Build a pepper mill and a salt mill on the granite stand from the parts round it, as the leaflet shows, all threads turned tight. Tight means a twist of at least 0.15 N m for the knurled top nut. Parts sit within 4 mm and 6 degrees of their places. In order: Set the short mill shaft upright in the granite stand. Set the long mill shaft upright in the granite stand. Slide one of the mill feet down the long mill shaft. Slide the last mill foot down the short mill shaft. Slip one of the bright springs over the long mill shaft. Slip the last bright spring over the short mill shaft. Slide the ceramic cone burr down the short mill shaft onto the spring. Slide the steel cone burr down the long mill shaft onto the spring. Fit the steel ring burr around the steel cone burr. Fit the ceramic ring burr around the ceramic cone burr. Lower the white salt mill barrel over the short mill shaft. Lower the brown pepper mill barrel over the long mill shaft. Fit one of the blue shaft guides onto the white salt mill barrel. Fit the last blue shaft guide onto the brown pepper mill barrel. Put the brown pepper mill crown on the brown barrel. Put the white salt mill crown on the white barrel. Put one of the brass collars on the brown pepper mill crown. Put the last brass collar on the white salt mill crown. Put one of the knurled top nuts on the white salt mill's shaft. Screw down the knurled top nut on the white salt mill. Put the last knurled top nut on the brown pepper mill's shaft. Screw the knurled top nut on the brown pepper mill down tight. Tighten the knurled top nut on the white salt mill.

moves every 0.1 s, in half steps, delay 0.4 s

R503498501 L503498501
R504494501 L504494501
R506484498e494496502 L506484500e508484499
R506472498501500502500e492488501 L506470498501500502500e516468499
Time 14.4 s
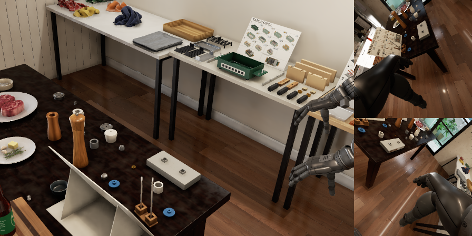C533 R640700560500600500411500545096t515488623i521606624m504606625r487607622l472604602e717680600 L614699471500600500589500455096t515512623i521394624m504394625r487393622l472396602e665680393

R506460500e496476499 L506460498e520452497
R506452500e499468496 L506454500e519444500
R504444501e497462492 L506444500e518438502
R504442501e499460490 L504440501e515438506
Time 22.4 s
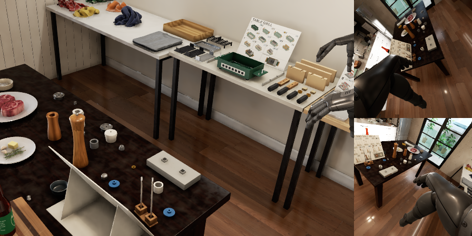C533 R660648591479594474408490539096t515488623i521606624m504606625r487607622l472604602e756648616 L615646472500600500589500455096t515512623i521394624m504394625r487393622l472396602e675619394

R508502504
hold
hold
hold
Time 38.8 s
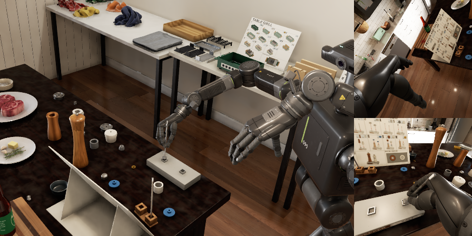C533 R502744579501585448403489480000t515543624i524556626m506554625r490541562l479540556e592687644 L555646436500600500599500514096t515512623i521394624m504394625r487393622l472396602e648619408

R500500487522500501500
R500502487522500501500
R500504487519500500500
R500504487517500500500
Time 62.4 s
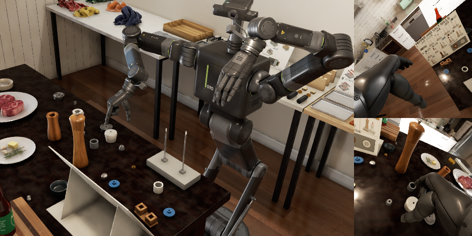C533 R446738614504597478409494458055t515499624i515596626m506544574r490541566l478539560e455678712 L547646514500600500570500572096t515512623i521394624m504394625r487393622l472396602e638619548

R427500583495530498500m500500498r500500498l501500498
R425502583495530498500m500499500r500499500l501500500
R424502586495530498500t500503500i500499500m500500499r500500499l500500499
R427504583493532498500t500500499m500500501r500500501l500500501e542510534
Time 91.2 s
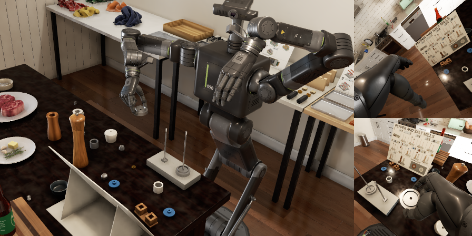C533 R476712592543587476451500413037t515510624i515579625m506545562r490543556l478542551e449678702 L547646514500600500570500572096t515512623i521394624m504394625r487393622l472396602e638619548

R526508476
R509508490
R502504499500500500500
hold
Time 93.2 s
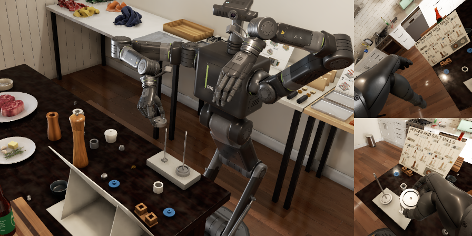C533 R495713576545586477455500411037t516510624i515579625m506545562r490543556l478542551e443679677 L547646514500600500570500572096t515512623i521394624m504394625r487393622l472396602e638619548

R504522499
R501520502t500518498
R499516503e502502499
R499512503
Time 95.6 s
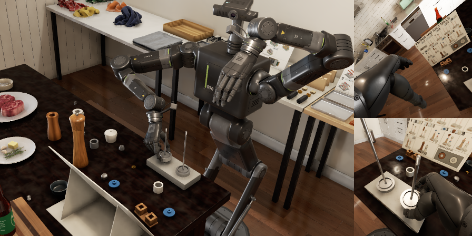C533 R500754573545586477455500411037t514510624i514579625m506545562r490543556l478542551e446701671 L547646513500600500570500572096t515512623i521394624m504394625r487393622l472396602e638619548

hold
R500502500t501513499i502486498
Rt500505500i500495500
Rt500499500i500501500
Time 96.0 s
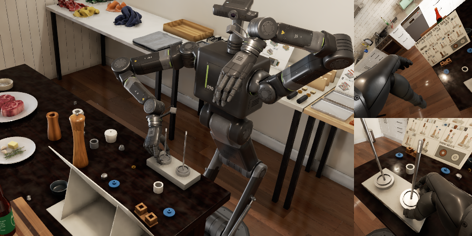C533 R500757573545586477455499411037t515510624i515579625m506545562r490543556l478542551e447704672 L547646514500600500570500572096t515512623i521394624m504394625r487393622l472396602e638619548

Ri500502500
Rt500499500i500502500
Rt500498500i500502500
Rt500494500i500507500m500499502r500499501l500499501
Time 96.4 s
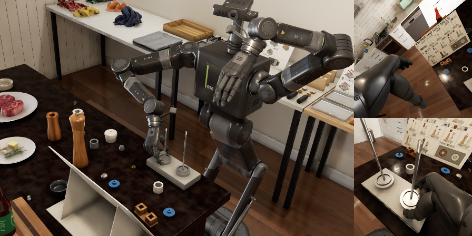C533 R500757573545586477455500411038t515509624i515580625m506545562r490543556l478542551e447704672 L547646514500600500570500572096t515512623i521394624m504394625r487393622l472396602e638619548

Rt499492500m500499506r500499502l500500503
Ri500506500r500498506l500498505
Rt498495500m500500506r500499504l500499503
R499498503i500501500m500500506r500499507l501498504
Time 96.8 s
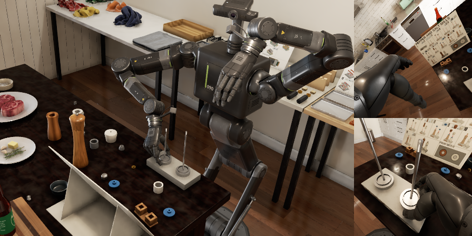C533 R500757573545586477455500411040t516508624i515583625m506545562r490543556l478542551e447704671 L547646514500600500570500572096t515512623i521394624m504394625r487393622l472396602e638619548

R497492503t498500500m500500506l501499504
R491482505t499504500i500496500m500500503
R482464510t501511500i501489500m500500499r500500499l501500500
R472452516t501512500i501489500m500500497r500500497l501500497
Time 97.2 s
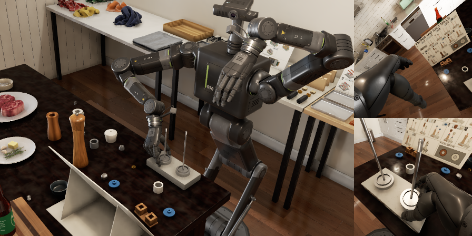C533 R500757573545586477455500411050t516502625i515589625m506544570r490541561l478540555e447704671 L547646513500600500570500572096t515512623i521394624m504394625r487393622l472396602e638619548

R467460528500506500500t500501500i500498500m500500501r500500501l500500501
R461476539500512500500t500502500i500497500
R451492555500518500500t500506500i500492500e506478572
R439496568500524500500t500510500i500488500
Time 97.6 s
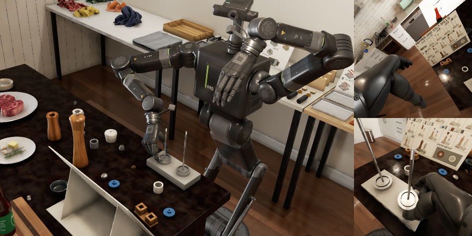C533 R497752574545587477455500411037t515510625i515580625m506544572r490541564l479539558e446699675 L547646513500600500570500572096t515512623i521394624m504394625r487393622l472396602e638619548

R433498581500528500500t500511500i500489500
R428500586500530500500t500511500i500495500
R426498587500530500500t500501500
R424498586502528499500t500506498i500491498m500500499r500500499l500500499
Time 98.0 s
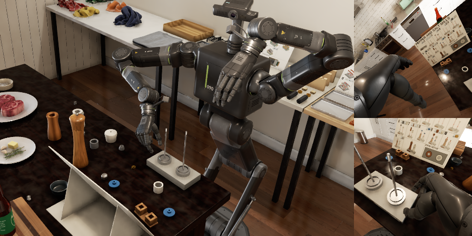C533 R489749582542587473447499415030t515514625i515574625m506544574r490541566l479539560e446696684 L547646513500600500570500572096t515512623i521394624m504394625r487393622l472396602e638619548

R425500588502528499500t500502500i500498500m500499500r500499500l501500500
R424500586500526500500t500503500i500499500m500499500
R426500585500526500500t501508498i501494498m500500498r500500498l500500499
R423498584500526500500t500501500i500501500m500501500r500501500l499500500
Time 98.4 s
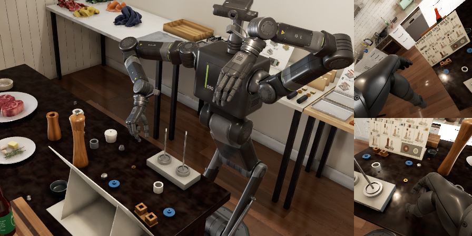C533 R472748602535587464429500430016t515524624i516565625m506544574r490541566l478539560e454689711 L547646514500600500570500572096t515512623i521394624m504394625r487393622l472396602e638619548

R424500586500528500500t500505499i500497499m500501500r500501500l500500499
R424500586500528500500t499498501i499505501m500500501r500500501l501500501
R426500585502532499500t500502500i500499500l501500500e549472544
R426500585502536499500t499498501i499503501l500500501e546480535
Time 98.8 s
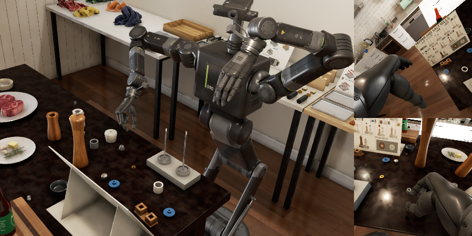C533 R456748619528586458417500444007t516530623i516560624m506543573r490540565l478539559e465680727 L547646514500600500570500572096t515512623i521394624m504394625r487393622l472396602e638619548

R425500583500538500500e542486530
R426502585500538500500
R425498583501536502500t500499500i500501500
R425500583503534501500
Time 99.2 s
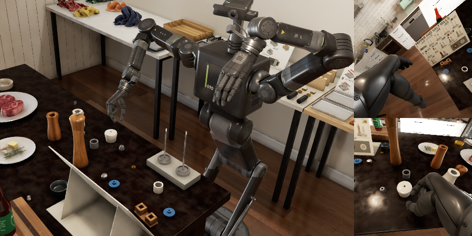C533 R441748636518586453407500464008t515530624i516563625m506544574r490540566l479539559e475674736 L547646514500600500570500572096t515512623i521394624m504394625r487393622l472396602e638618548

R425502583502532499500
R427500583500532500500
R423500584500532500500
R426500581500532500500
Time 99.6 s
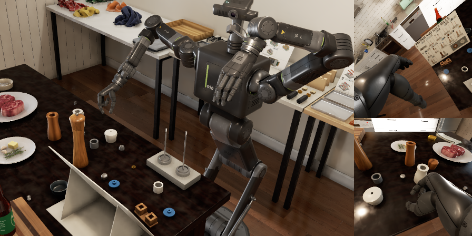C533 R427749652507586450401500486011t515528624i515565625m506544574r490540566l479539560e481672739 L547646514500600500570500572096t515512623i521394624m504394625r487393622l472396602e638619548

R425500583503532501500
R426500581503532501500
R426500581500530500500
R431500575500530500500
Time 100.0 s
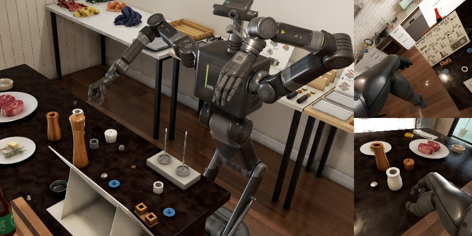C533 R409749671495586450401500511011t515528624i515565625m506544574r490540566l479539560e484669741 L547646514500600500570500572096t515512623i521394624m504394625r487393622l472396602e638619548

R441498563501526502500
R453502548503522501500
R464516538502518499500
R473532526500514500500
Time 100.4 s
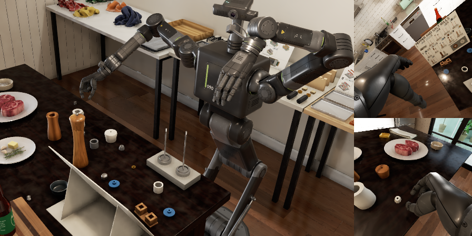C533 R394750688484586452405500532011t515528624i515565625m506544574r490540566l479539560e482669740 L547646514500600500570500572096t515512623i521394624m504394625r487393622l472396602e638619548

R484532516
R493524505
R499512498
hold
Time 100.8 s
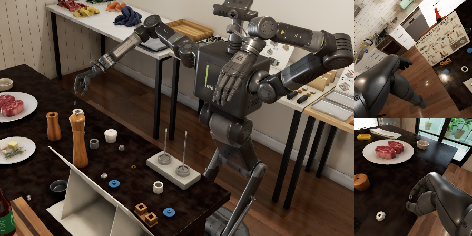C533 R387752696479587455410500543011t515528624i515565625m506544574r490540566l479539560e480671738 L547646514500600500570500572096t515512623i521394624m504394625r487393622l472396602e638619548

hold
hold
hold
hold
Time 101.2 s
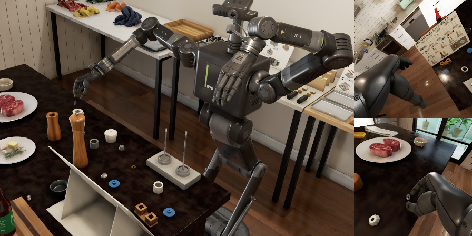C533 R385757698478586455411500545011t515528624i515565625m506544574r490540566l479539560e478673737 L547646514500600500570500572096t515512623i521394624m504394625r487393622l472396602e638619548

hold
hold
R501498496
hold
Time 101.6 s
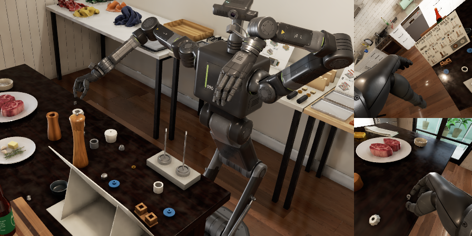C533 R385757697477586455411500545011t515528624i515565625m506544574r490540566l479539560e478673737 L547646514500600500570500572096t515512623i521394624m504394625r487393622l472396602e638619548

hold
hold
R495502498
R489506498
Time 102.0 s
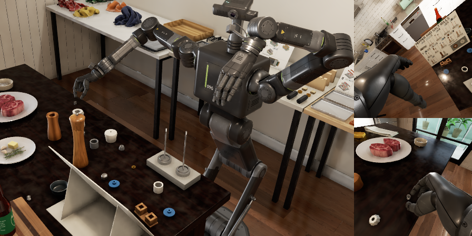C533 R385757697477586455411500545011t515528624i515565625m506544574r490540566l479539560e477674737 L547646514500600500570500572096t515512623i521394624m504394625r487393622l472396602e638619548

R480514496502502499500
R475520496
R479526495
R489526498
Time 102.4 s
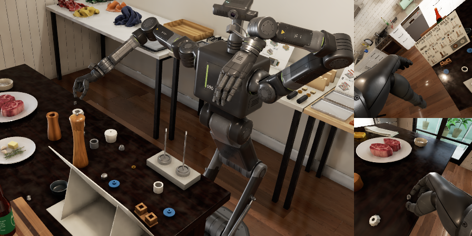C533 R384758697477586455411500545011t515528624i515565625m506544574r490540566l479539560e476674736 L547646514500600500570500572096t515512623i521394624m504394625r487393622l472396602e638619548

R497522497
R501514497
R501506497
hold
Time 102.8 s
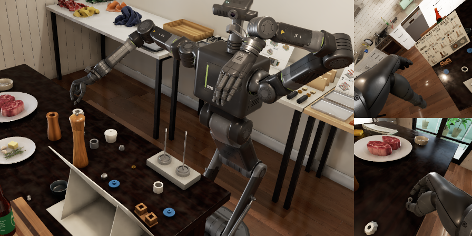C533 R380762697478587456411500545011t515528624i515565625m506544574r490540566l479539560e473676734 L547646514500600500570500572096t515512623i521394624m504394625r487393622l472396602e638619548

hold
hold
Rt500505500i500496500
hold
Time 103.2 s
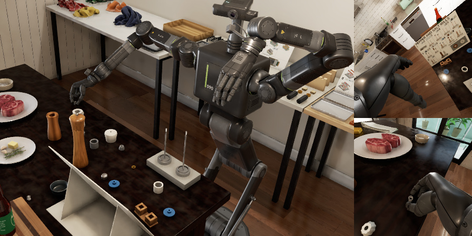C533 R380765697477587456411500545011t515528624i515565625m506544574r490540566l479539560e471678732 L547646514500600500570500572096t515512623i521394624m504394625r487393622l472396602e638619548

Rt500505500i500496500
Rt500505500i500496500
Rt500504500i500496500
Rt500505500i500495500
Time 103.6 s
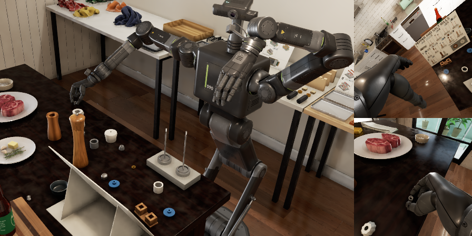C533 R380765697477587456411500545008t515530624i515563625m506543574r490540566l479539560e471678732 L547646514500600500570500572096t515512623i521394624m504394625r487393622l472396602e638619548

Rt500503499i500497499
Rt501507497i501493497m500500498r500500498l500500498
Rt501511496i502489496m500500497r500500497l501500497
Rm500500497
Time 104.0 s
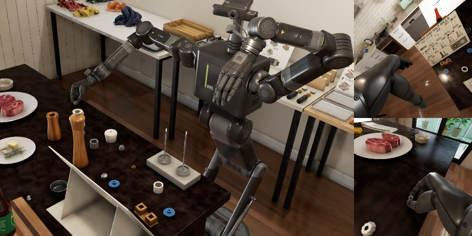C533 R380765697477587456411500545001t515535625i516559626m506543574r490540566l479539560e471678732 L547646514500600500570500572096t515512623i521394624m504394625r487393622l472396602e638619548

R501494497t501511497m500500497r500500497l501501497
R501484497m500500497r500500497
R505472490500498500500m500500497r500500497l500500498
R510462475500496500500m500500497r500500497l500500498
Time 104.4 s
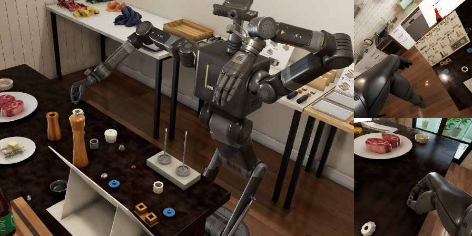C533 R380765697477587456411500545000t515535624i516558625m506544571r490540563l479539557e471678732 L547646514500600500570500572096t515512623i521394624m504394625r487393622l472396602e638619548

R517456452500494500500
R525448432500492500500m500500497r500501497l500501498
R531442419500490500500
R534436410500488500500m500500497l500501498e511496509
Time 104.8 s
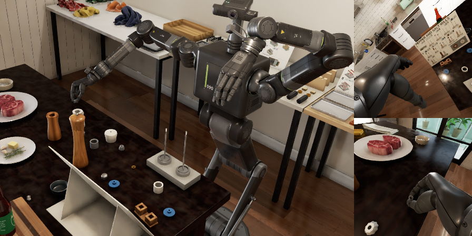C533 R381761695478587455410500544000t515536624i516558625m506544568r490540560l479540554e473676734 L547646514500600500570500572096t515512623i521394624m504394625r487393622l472396602e638619548

R535436407500486500500m500501498r499501499e509504507
R537434405500486500500e500506500
R538436408500488500500
R539438406500488500500m500500499r500502499l500501499
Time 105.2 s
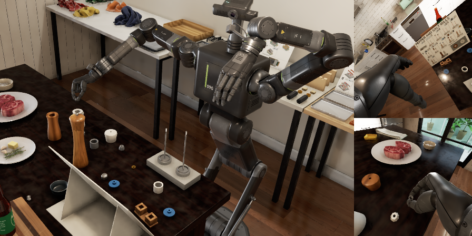C533 R387749680480587454408500539000t515536624i516558625m507544565r491541557l478541552e476674736 L547646514500600500570500572096t515512623i521394624m504394625r487393622l472396602e638619548

R543440405499486498500
R547440403499486498500
R551444408500488500500
R554446407500488500500
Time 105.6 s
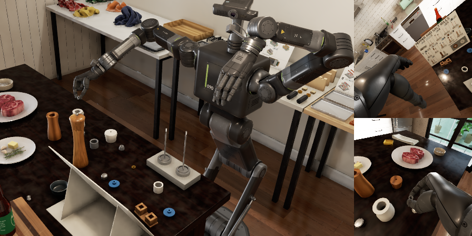C533 R395737662484587453405499531001t515536624i516558625m507545563r490542556l478541551e475675735 L547646514500600500570500572096t515512623i521394624m504394625r487393622l472396602e638618548

R557450408500486500500
R561454409500486500500
R566456409500486500500
R568460411499488498500
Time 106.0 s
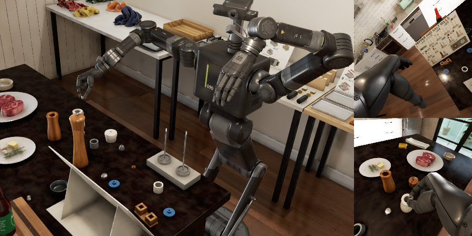C533 R405725643489587452402500522001t515536624i516558625m507545563r490543556l478542550e470676731 L547646514500600500570500572096t515512623i521394624m504394625r487393622l472396602e638619548

R572464414499488498500
R574468415500488500500
R577470416500486500500
R580470415500486500500
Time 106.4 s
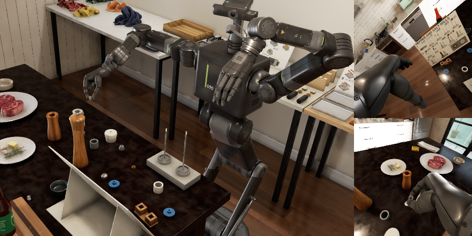C533 R418716625493587451401500513001t515536624i516558625m507545563r490543556l478542550e462679723 L547646514500600500570500572096t515512623i521394624m504394625r487393622l472396602e638619548

R582474419500486500500e455500414
R582474420500486500500e460494408
R584476424500486500500e465492404
R589478427499486498500
